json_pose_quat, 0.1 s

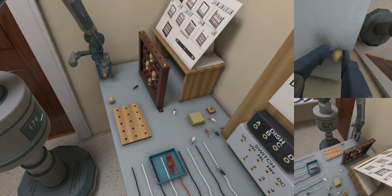R 387 365 16, 0 -1 -100, -96 -28 0, 39. Camera 591 -421 690, 6 67 -74, 100 -6 4
{"arm": {"position": [0.387, 0.365, 0.016], "rotation": [0.003, 0.800, -0.600, 0.000], "gripper": 0.039}}

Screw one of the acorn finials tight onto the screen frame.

{"arm": {"gripper": 0.000}}
